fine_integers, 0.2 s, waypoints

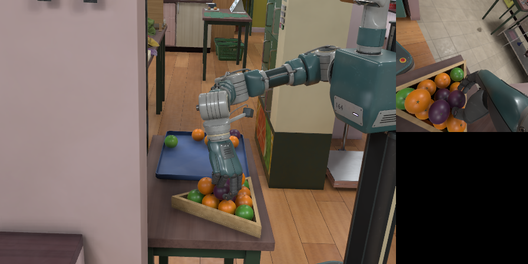R 540 101 849, 5 -31 -95, -17 93 -32, 40, tips 15 18 125, 24 73 126, 6 73 126, -10 42 56, -22 41 51. Camera 973 1044 1419, -33 -87 -37, -94 34 3
54010,10127,84890,-2705,30703,-4980,3975,1540,1795,12453,2390,7273,12588,639,7267,12553,-971,4204,5627,-2176,4131,5071

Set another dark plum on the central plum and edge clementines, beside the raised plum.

53780,9793,87140,-2705,30699,-4977,4452,1484,1490,12454,2391,7669,12588,637,7625,12553,-973,4174,5723,-2108,4054,5107
